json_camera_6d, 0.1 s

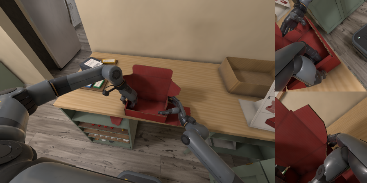R 145 68 661, -90 -19 39, 40 -71 58, 96, tips 25 -20 118, 30 114 119, 6 114 121, -18 109 120. L -59 75 676, -21 59 78, -95 -31 -2, 5, tips 17 -39 121, 25 -61 124, 6 -61 123, -13 -41 59. Base. Head 12 50. Camera 1409, 0 -64 -77
{"right": {"position": [0.145, 0.068, 0.661], "rotation": [-0.163, -0.674, -0.720, 0.401, -0.712, 0.576], "gripper": 0.096, "thumb": [0.025, -0.020, 0.118], "index": [0.030, 0.114, 0.119], "middle": [0.006, 0.114, 0.121], "ring": [-0.018, 0.109, 0.120]}, "left": {"position": [-0.059, 0.075, 0.676], "rotation": [-0.229, 0.749, -0.622, -0.951, -0.308, -0.020], "gripper": 0.005, "thumb": [0.017, -0.039, 0.121], "index": [0.025, -0.061, 0.124], "middle": [0.006, -0.061, 0.123], "ring": [-0.013, -0.041, 0.059]}, "base": [0.000, 0.000, 0.000], "head": [0.207, 0.873]}

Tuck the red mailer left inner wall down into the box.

{"right": {"position": [0.144, 0.074, 0.666], "rotation": [-0.162, -0.661, -0.733, 0.402, -0.722, 0.562], "gripper": 0.096, "thumb": [0.017, -0.021, 0.117], "index": [0.030, 0.113, 0.119], "middle": [0.006, 0.114, 0.120], "ring": [-0.018, 0.109, 0.119]}, "left": {"position": [-0.062, 0.074, 0.677], "rotation": [-0.229, 0.748, -0.624, -0.951, -0.309, -0.022], "gripper": 0.000, "thumb": [0.019, -0.056, 0.114], "index": [0.024, -0.048, 0.120], "middle": [0.006, -0.049, 0.118], "ring": [-0.013, -0.042, 0.058]}, "base": [0.000, 0.000, 0.000], "head": [0.206, 0.873]}
